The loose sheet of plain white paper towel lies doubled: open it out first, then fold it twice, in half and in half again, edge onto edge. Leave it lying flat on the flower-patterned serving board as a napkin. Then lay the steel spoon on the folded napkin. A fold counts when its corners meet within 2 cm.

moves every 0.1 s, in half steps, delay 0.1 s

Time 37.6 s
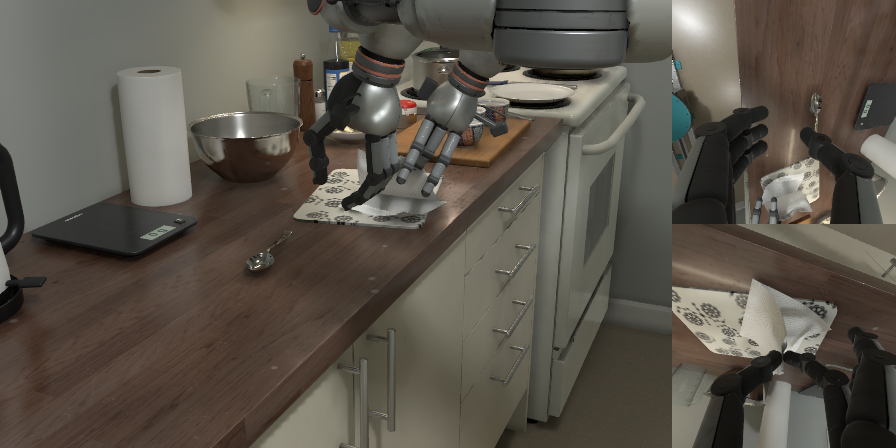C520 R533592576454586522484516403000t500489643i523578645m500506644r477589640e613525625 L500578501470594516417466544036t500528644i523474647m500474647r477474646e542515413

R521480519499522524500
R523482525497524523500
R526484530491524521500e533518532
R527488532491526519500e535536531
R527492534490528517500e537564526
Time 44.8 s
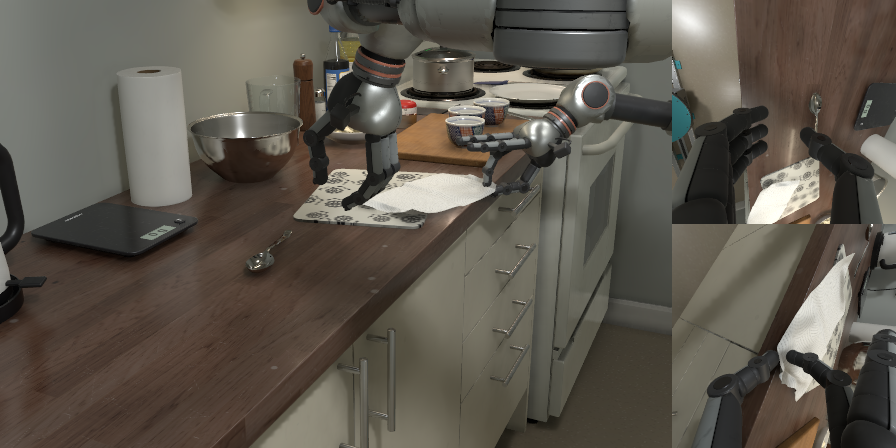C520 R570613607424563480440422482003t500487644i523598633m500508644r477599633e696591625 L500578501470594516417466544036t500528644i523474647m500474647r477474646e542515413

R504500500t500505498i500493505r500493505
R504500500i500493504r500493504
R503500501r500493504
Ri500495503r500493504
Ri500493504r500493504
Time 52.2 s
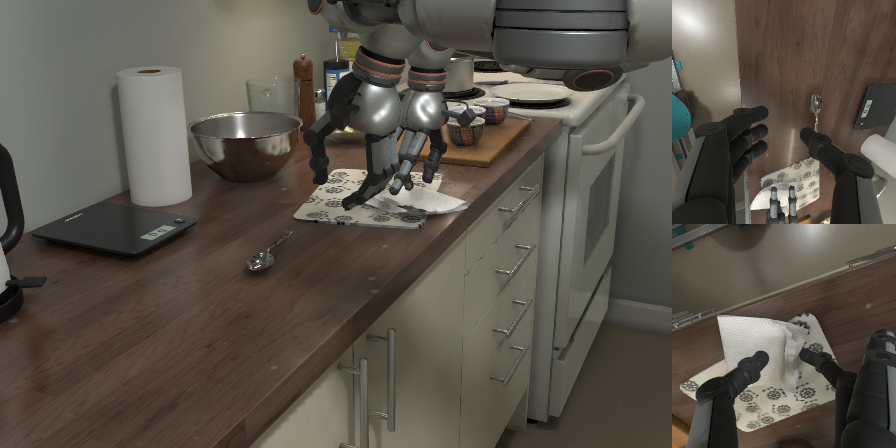C520 R532598573494600500433496426036t500473645i523597634m500526647r477602629e610556607 L500578501470594516417466544036t500528644i523474647m500474647r477474646e542515413

R498500501i500503498
hold
Rt500499500i500504497
Ri500505496
hold
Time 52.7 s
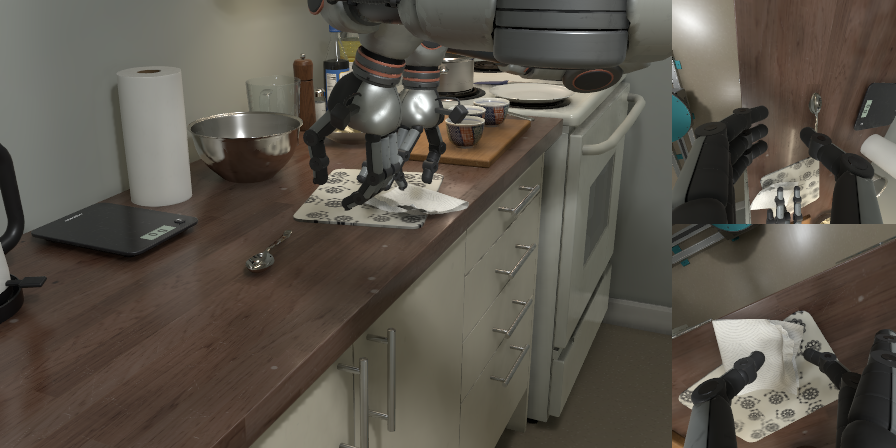C520 R531598573495600495429493430044t500468645i523599632m500530647r477602629e610557607 L500578501470594516417466544036t500528644i523474647m500474647r477474646e542515413

R501500502
hold
R501500502
hold
hold
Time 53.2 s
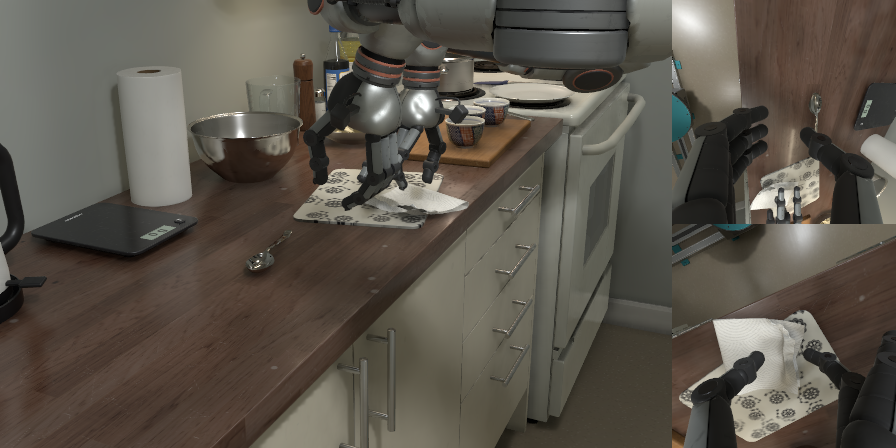C520 R531598573495600495429493430044t500468645i523603629m500530647r477602629e610557607 L500578501470594516417466544036t500528644i523474647m500474647r477474646e542515413

hold
R500490506499480503500t500505500m500495500
R504482516499458507500 L502500504500502500500t500503500i500497499m500497499r500497500
R507484527498442510500t500505500m500495500 L512502523493510499500t500504500r500496500
R508490540496432512500t500502500 L522504547486520497500
R508496549497422514500t500505499i500498502m500492498r500497502 L531506569481528495500i500498500m500498500
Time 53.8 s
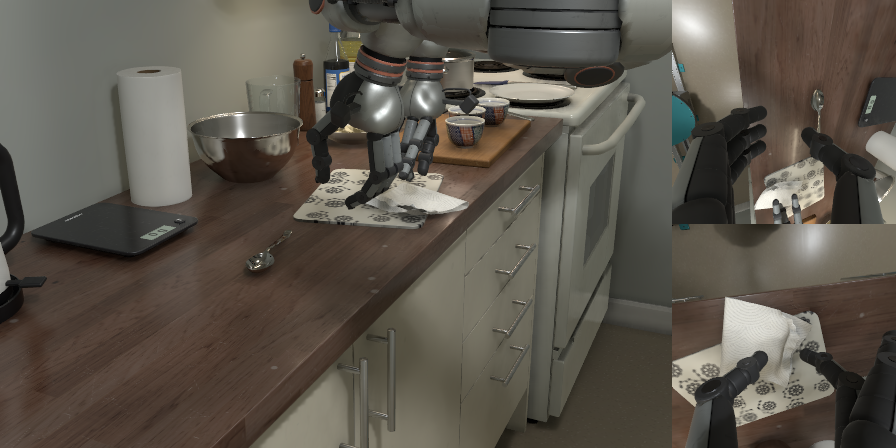C520 R532595577491599491457489411035t500472645i523603629m500526647r477603629e612556612 L501578504472595514419468550041t500530644i523472646m500472646r477471646e542515415

R509500553499418518500t500501500i500499500m500498500r500500501 L536508580477534492500
R512504554500416520500t500505499i500498501m500494498r500498501 L542510589476540490500
R511508552500416522500t500500501i500501499m500503501r500502499 L547512595476544489500
R510512550503420523500i500504496 L549516601475546487500
R510514550503428523500i500504496 L550518605476546484500
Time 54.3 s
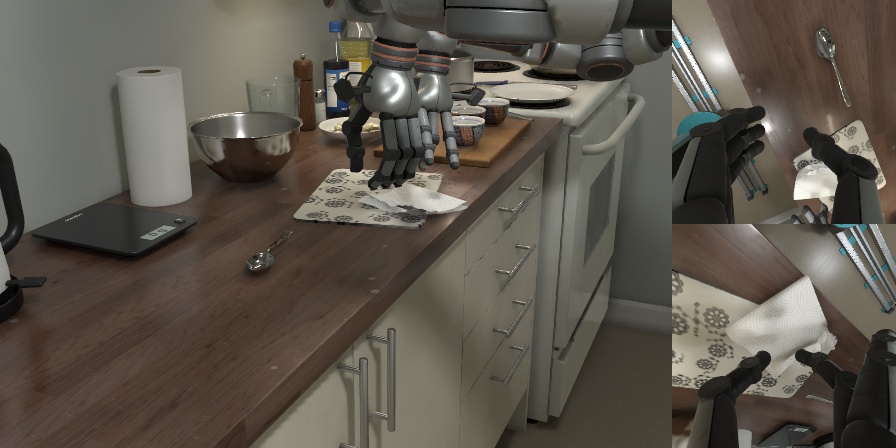C520 R535596591484597481533487407028t500475645i523599632m500521646r477602629e621555623 L512581527483599501441489580043t500532644i523470646m500470646r477470646e537514442

R510518544504440520500t500499500i500504496 L551522606478546483500
R509522537504452516500i500502498 L551526606480544484500
R506524526501472508500 L549530601482540484500
R502522514 L546532594487538484500
R500514506 L539538581490532487500
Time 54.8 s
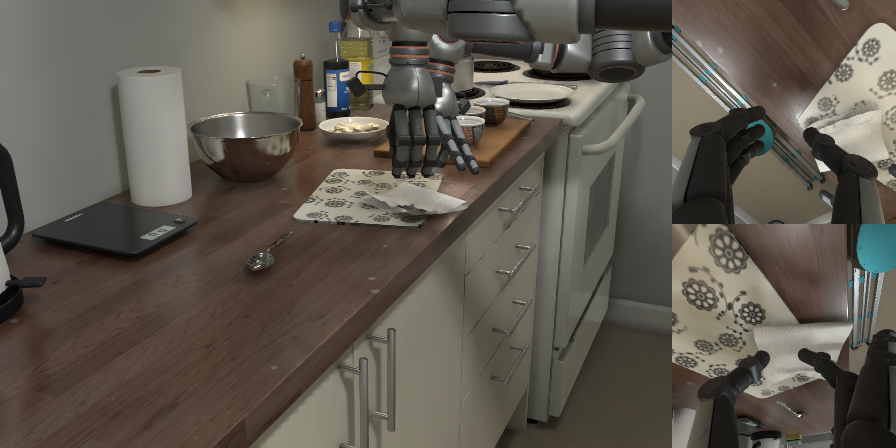C520 R537602601481595476571496429032t500474645i523599632m500524647r477602630e629557630 L526588555497599486479513597043t500532644i523470646m500470646r477470646e543519479

L533544569492526490500
Ri500503498 L523548549495514493500
L515546531
Ri500504496 L505530513
hold
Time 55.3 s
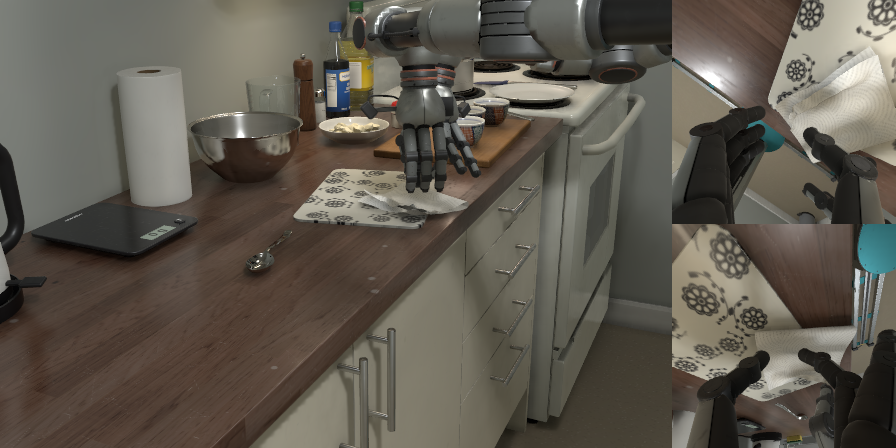C520 R537603601481595476570496429032t500474645i523600631m500524647r477602630e629558630 L534599569502598480495520598043t500532644i523470646m500470646r477470646e556529502

Ri500502498 L497500499
hold
R501502502
R500514506501500502500
R501526508 L500504500
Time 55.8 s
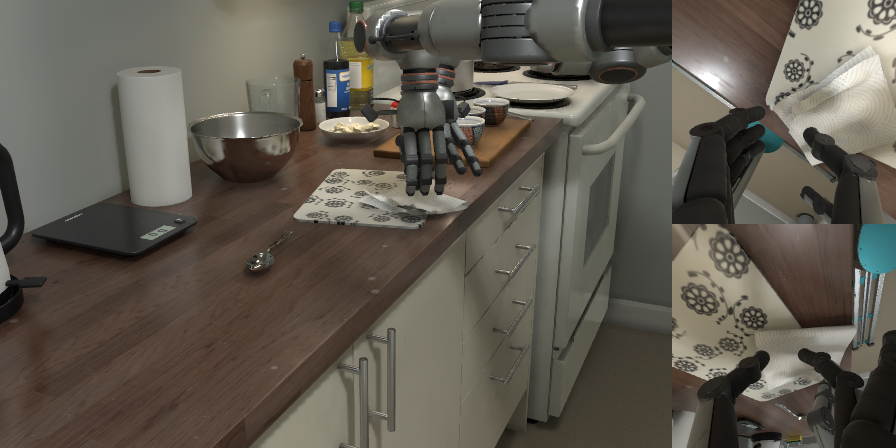C520 R537603601480595476570497429032t500474645i523603629m500524647r477602630e629558630 L533600569501598481495519598043t500532644i523470646m500470646r477470646e556529502

R500528504 L499518498
R497522499 L498532494501502502500
R493518494 L498532494
R493516494 L498524496
R497510497 L497518499
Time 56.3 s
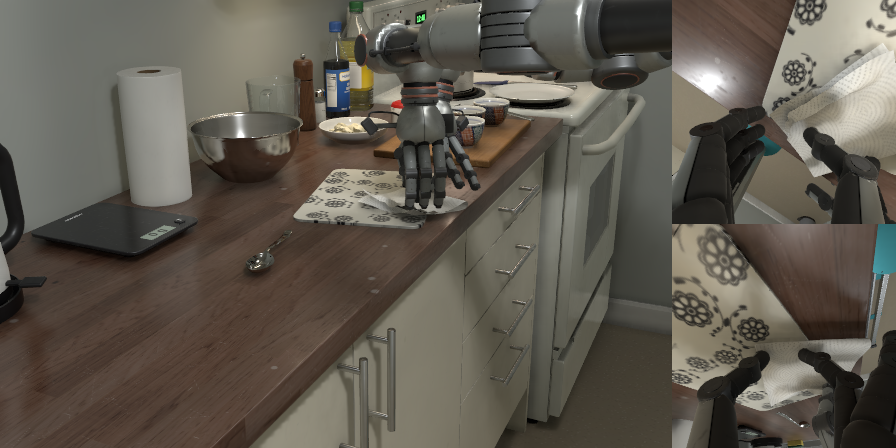C520 R536610602480595476570497429032t500474645i523603629m500524647r477602630e630561629 L533606569500598481495519598043t500532644i523470646m500470646r477470646e556532501

L500516500
hold
hold
L498500501
hold
hold
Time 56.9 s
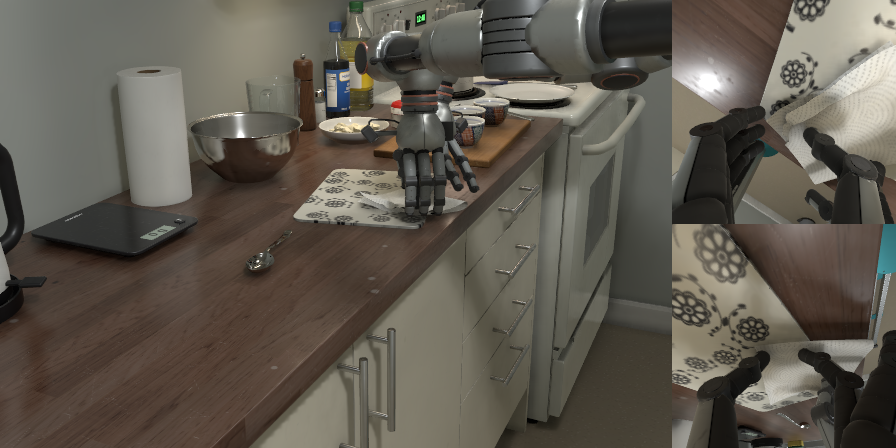C520 R536610601479595477570498429032t500474645i523603629m500524647r477602630e629561628 L533608568500598481495519598043t500532644i523470646m500470646r477470646e556534502

L500502494499498498500
L499504487
L499504483
L499502483
L499500483
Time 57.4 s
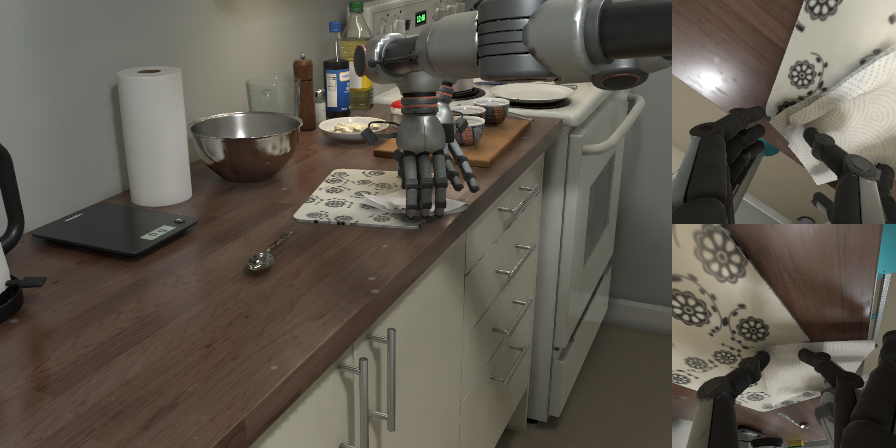C520 R536610601479595477570498429032t500474645i523603629m500524647r477602630e629561628 L533609566501598481495519598044t500532644i523470646m500470646r477470646e554534499

L502500484t500500501
L500502485
L500502485
Rt500500501
hold
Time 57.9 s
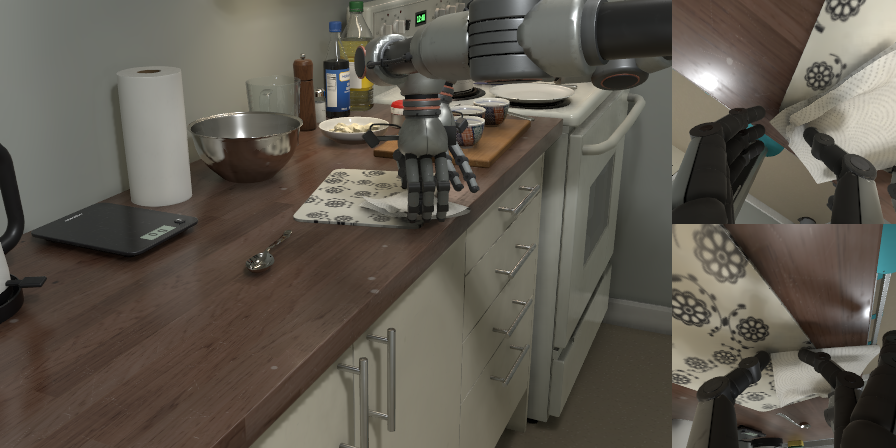C520 R536610601479595477570498429032t500474645i523603629m500524647r477602630e629561628 L533608561501598481495519598044t500532645i523470646m500470646r477470646e551533494

R500504500
hold
R500502500
R494492502503500497500t500499500
R489480509505500496500
R476482521513500495500 L499502509502500499500
R467492529520502491500 L499502518
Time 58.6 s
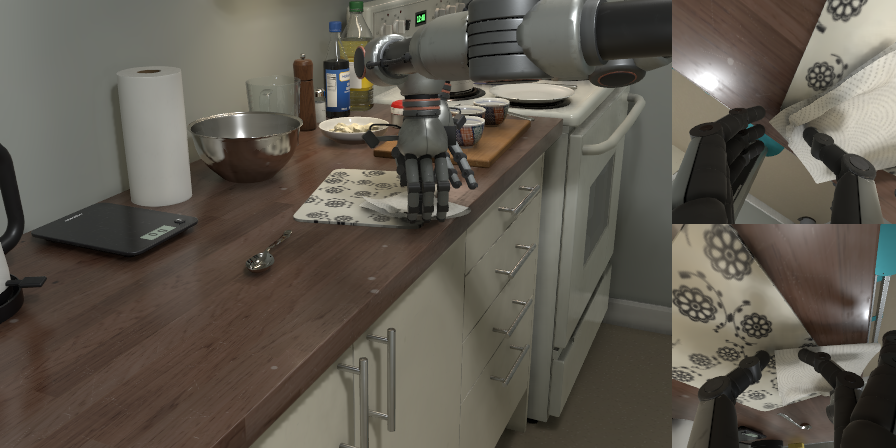C520 R535608602481596478570498429032t500474645i523603629m500524647r477602630e627559628 L533608562501598481495519598043t500531645i523470646m500470646r477470646e551533494

R467498529520502491500t500501500 L499504522502500499500t500500499
R471502525517502493500 L497504525503500501500
R483508516511500495500 L499504524503502501500t500501500
R492514508 L499502522503502501500t500502500
R498516501
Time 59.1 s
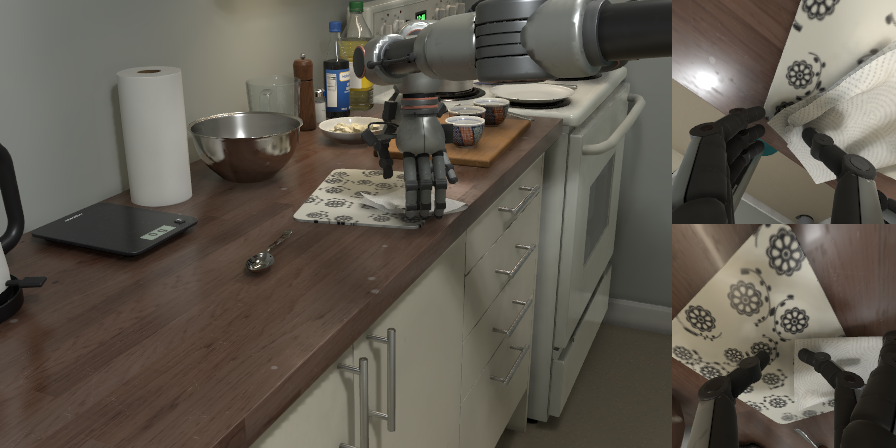C520 R527608609487599493570504428032t500474645i523603629m500524647r477602630e618551622 L533609567501599483495517598042t500530644i523470646m500470646r477470646e554534499

R500516500 L500502504t500503501
hold
R500506500
hold
Lt500502501
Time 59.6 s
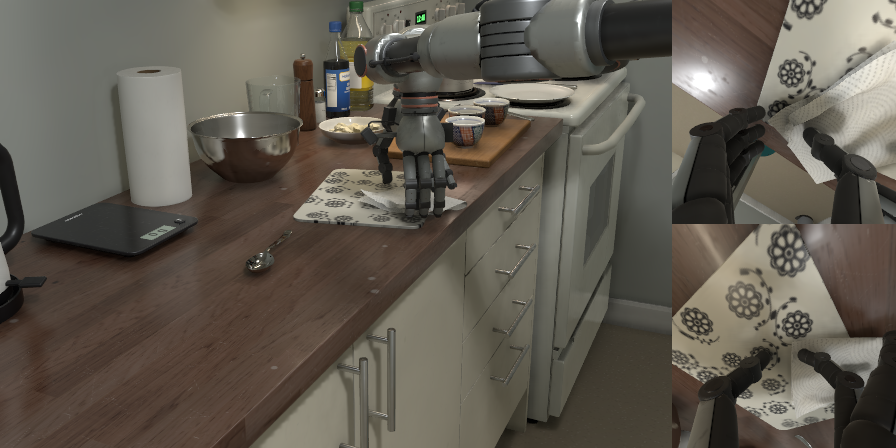C520 R527610609487599493570504429031t500475645i523603629m500523646r477602630e617552621 L533609569501599484495516599043t500531645i523470646m500470646r477470646e555534500

hold
hold
Rm500501501 L498502494
L498502490500498500500
L498502486t500502500
L499502483
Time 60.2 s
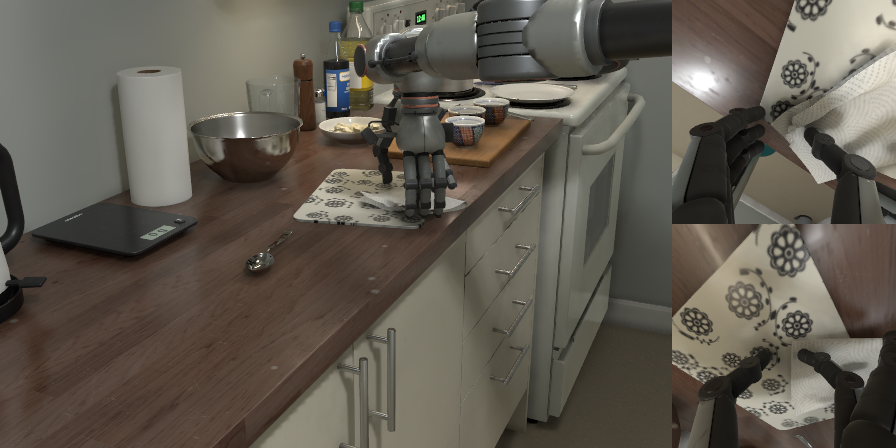C520 R527610609487599493570504429031t500475645i523603629m500523646r477602630e617552621 L533609568501599485495515599045t500533645i523470646m500470646r477470646e554534499

L499504483
Rm500502502 L499504483t500497500
Rm500501501 L499504483t500495499
L499504483t500493499
L499504487t500491499
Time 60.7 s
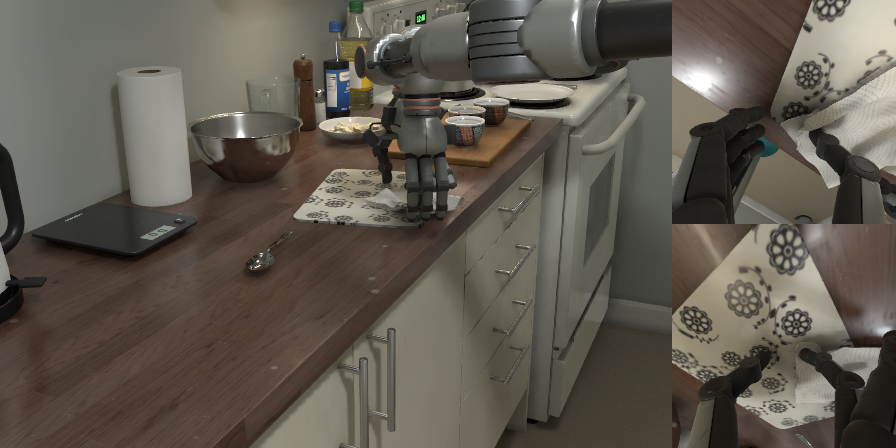C520 R527610609487599493570504429034t500475645i523603629m500526647r477602630e617552621 L533609564501599486495514599051t500539646i523470646m500470646r477470646e551533494

Rm500498500 Lt500488499
Rm500496500 Lt500487499
Lt500486498
Rm500495500 Lt500485498
Rm500494500 Lt500485497
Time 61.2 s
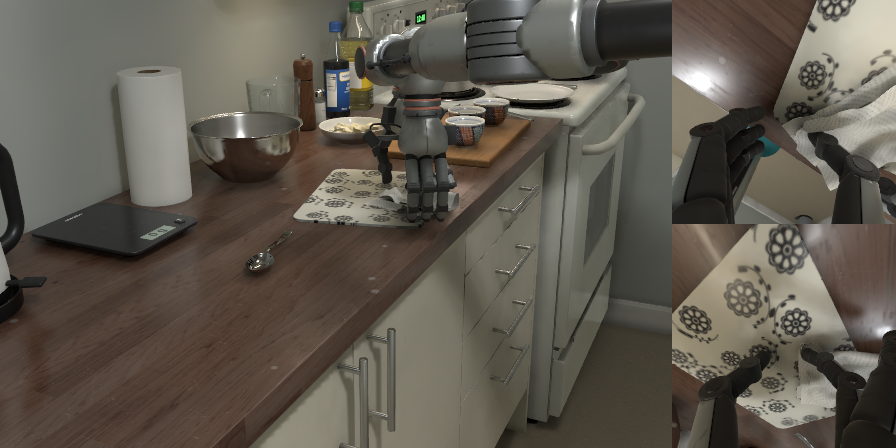C520 R527610609487599493570504428035t500475645i523603629m500528647r477602630e617552621 L533609563501599486495514599048t500537646i523470646m500470646r477470646e550533492

Rm500493500 Lt500485497
Rm500492499 L498504496497500499500
Lt500493499
Rm500494499 Lt500496499
Rm500493499 Lt500497500
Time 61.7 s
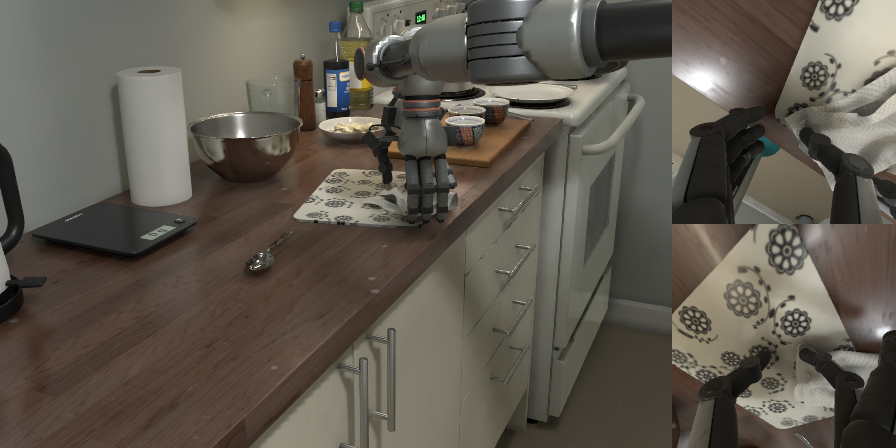C520 R527610609487599493570504429033t500475645i523603629m500525647r477602630e617552621 L533609563501599485495515599039t500527644i523470646m500470646r477470646e550534493

Lt500498500
L499500503t500499500
L498500510t500499500
Rm500494499 L498502516t500499500
Rm500495499 L499502518t500500499
Rm500497499 L499502513t500501500
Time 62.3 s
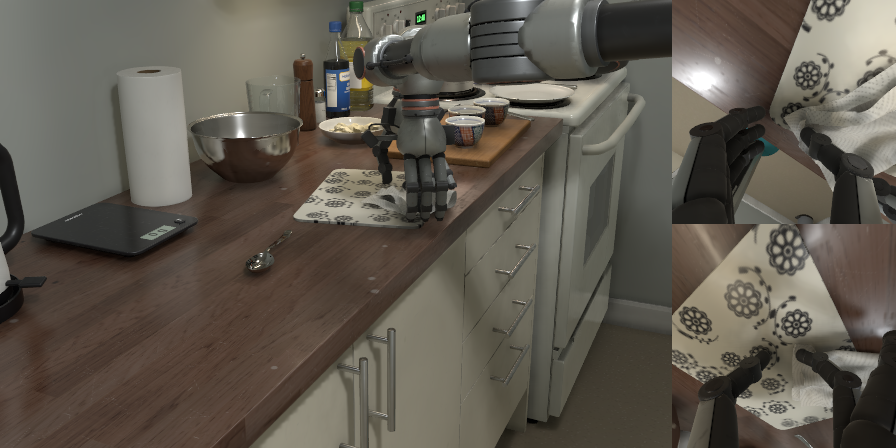C520 R527610609487599493570504429028t500475645i523603629m500520646r477602630e617552621 L533609565501599485495516599040t500528645i523470646m500470646r477470646e552534495

Rm500499500 Lt500502500
Rm500502501 L499500503t500503500
Rm500503501 Lt500504501
Rm500504501 Lt500504501
Rm500505501
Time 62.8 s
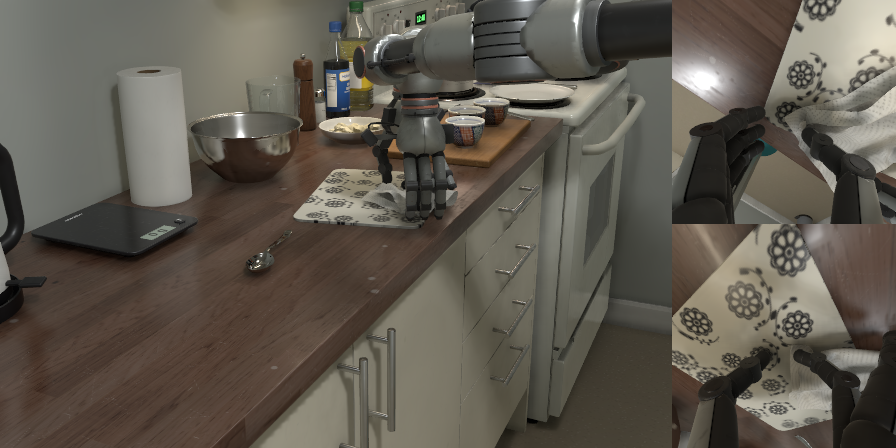C520 R527610609487599493570504429026t500475645i523603629m500519645r477602630e617552621 L533609566501599484495516599042t500530645i523470646m500470646r477470646e553534497

Rm500506502
Rm500507502 L498504501
Rm500507502
Rm500508502
hold
Rm500507502 Lt500503500
R500504500m500507502 L498502501
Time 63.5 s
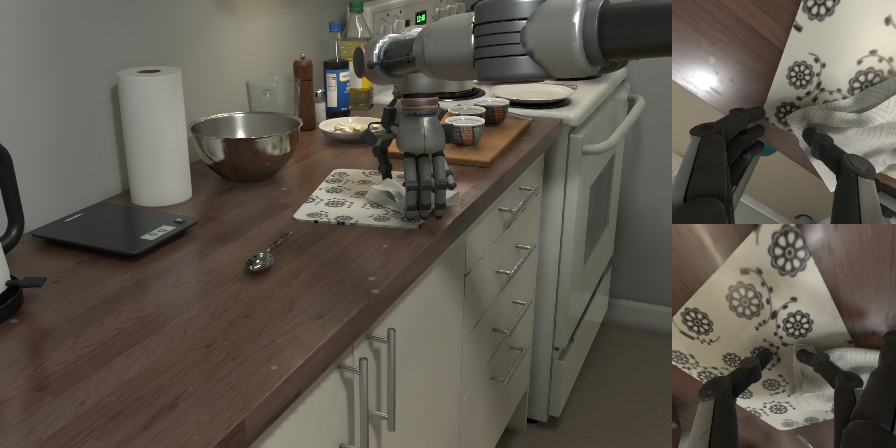C520 R527610609487599494570504429030t500475645i523603629m500522646r477602630e617552621 L533609567501599485495515599042t500531645i523470646m500470646r477470646e553534497

R500492500m500507502 L498486501
R501476502m500507502 L497466499
R503464507m500502501 L492452486t500500501
R509462516m500497500 L486446471t500499500
R516462528m500495499e515492520 L483452464
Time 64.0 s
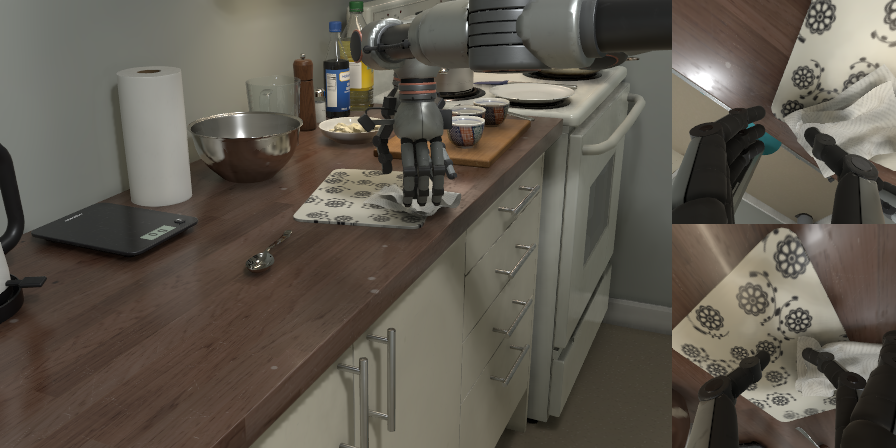C520 R528605611487599494570504428036t500475645i523603629m500529648r477602630e618550622 L532601565501599485495516599045t500533645i523470646m500470646r477470646e551530495

R521460539 L482460467
R521466539 L490478480
R515474531 L498492494
R509486516 L500500500
hold
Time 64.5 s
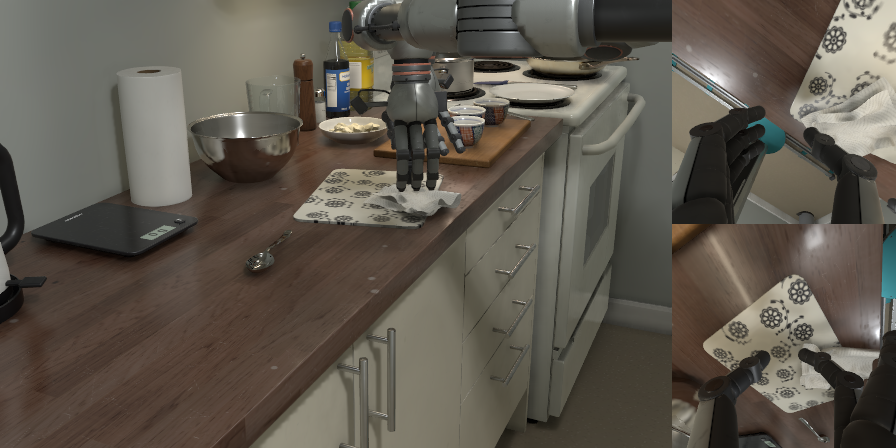C520 R532596619487599494570505428032t500475645i523603629m500524647r477602630e622547628 L529594559501599485495515599044t500532645i523470646m500470646r477470646e547525488

hold
hold
hold
R501500502 L510496492506484508500t500495500i500505500m500505500r500505500
R501500497502498499500t500502500m500497500 L521494483514466518500e474476448
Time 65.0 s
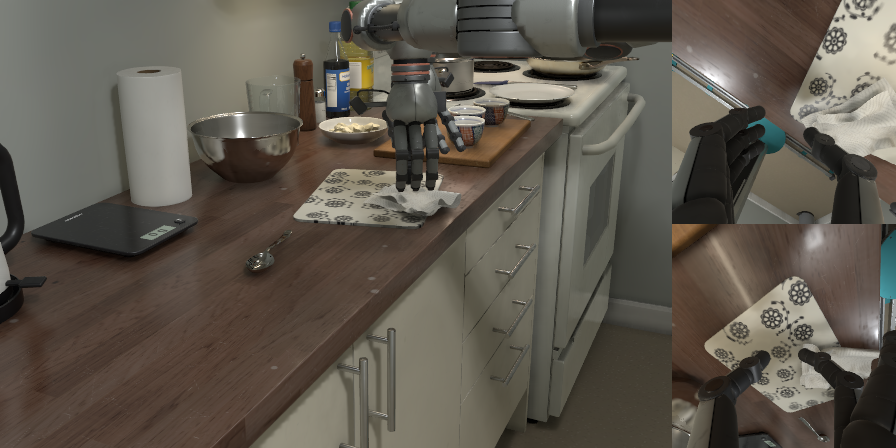C520 R532596619487599494570504429032t500475645i523603629m500524647r477602630e622547629 L529594559501599485493515599044t500532645i523470646m500470646r477470646e547525488

R500496480504482498500t500504499i500498502m500494499r500499500 L528494473521452524500t500495500
R499492461507462497500t500502500i500500501m500498500r500501499 L534498466526444526500t500495500i500504500m500504500r500504500
R498494444511444495500 L537502463531438526500t500497499i500501500m500501500r500501500
R497500432510434494500r500504496 L541504463536436524500t500498500i500501500m500501500r500501500
R497504425510430492500r500503497 L543506463539438521500t500498500i500501500
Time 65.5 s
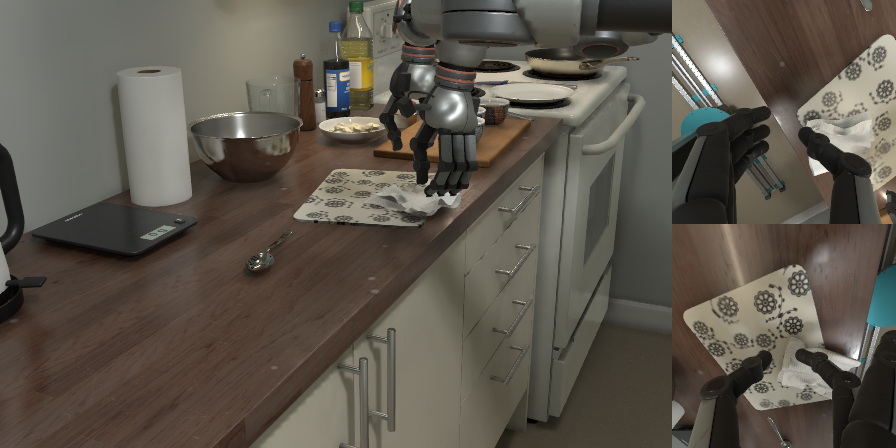C520 R532595610491600496589506455026t500477645i523602630m500521647r477600631e620546627 L537594551479598504447486583032t500526645i523476646m500476646r477476646e540519470

R499510425509430490500i500501499 L543506463539442516500t500497500m500501500r500501500
R499514426507440491500r500502498 L539508464535450511500t500499500
R500518433504452494500 L534510468527462508500t500498500i500501500m500502500r500502500
R497524447501472497500 L529512475515478505500t500501500m500501500r500501500
R498526464 L521512483504492500500
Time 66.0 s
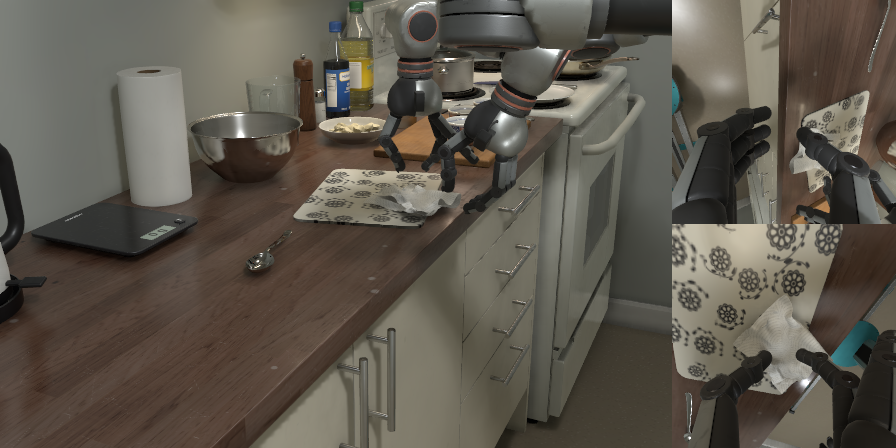C520 R532598591499600500600501509027t500477645i523601630m500521647r477600632e612545618 L547596542461590520421456544028t500524645i523477646m500477646r477477646e537518458

R499518483 L510508492m500499500
L504504498
hold
hold
hold
hold
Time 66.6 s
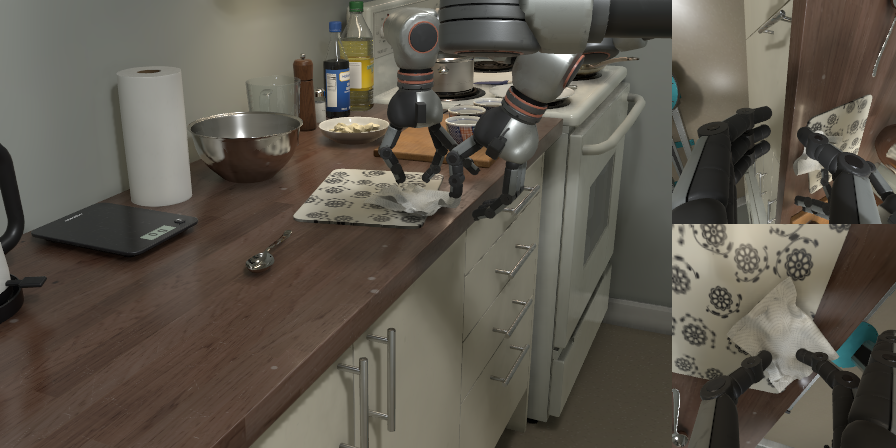C520 R532601587500600500600500510027t500477645i523601630m500521647r477600632e610547615 L549597540461590520421456542030t500525645i523477646m500477646r477477646e537519457

R502520499
R502536499499500498500t500498500m500502500
R500534500
R500524500
R501520502
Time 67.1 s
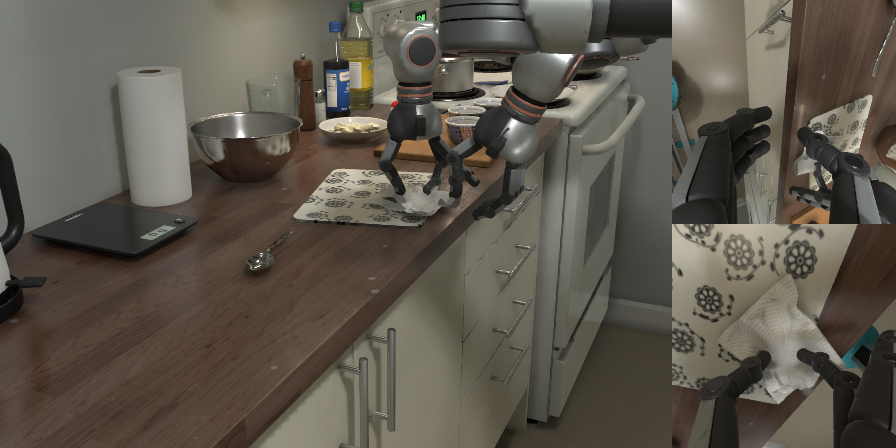C520 R532607587500600500600500510030t500476645i523601630m500523647r477600632e611549614 L549597540461590520420456542030t500525645i523477646m500477646r477477646e537519457

R500518500
R500510500
hold
hold
hold
R501502497502490499500
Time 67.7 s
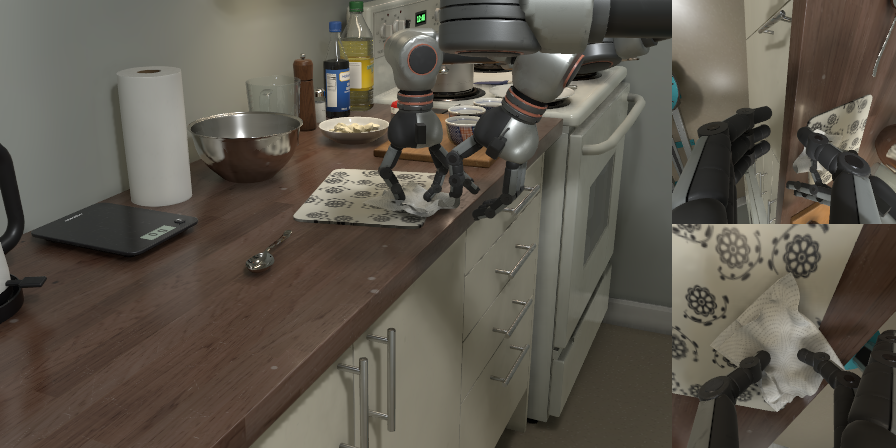C520 R532610587500600500600500510030t500475645i523601630m500523647r477600632e611551614 L549597540461590520421456542030t500525645i523477646m500477646r477477646e537519457

R501502493502480499500
R502502488500472500500
R503502486500466500500m500501500
R503502486499464498500
R503502486499462498500
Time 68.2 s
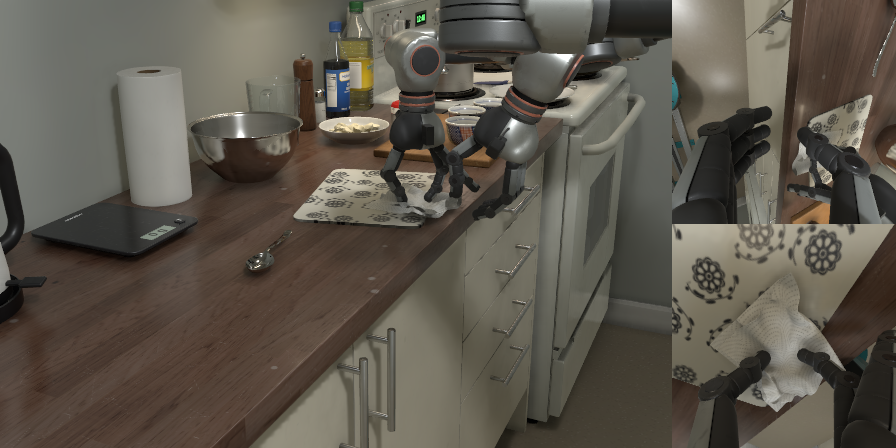C520 R533610585500600500595500532030t500475645i523601630m500523647r477600632e611550614 L549597540461590520421456542030t500525645i523477646m500477646r477477646e537519457

R503502486500462500500
R503504486500462500500t500499500
R503502486499462498500
R502502484499462498500
R502502484500462500500
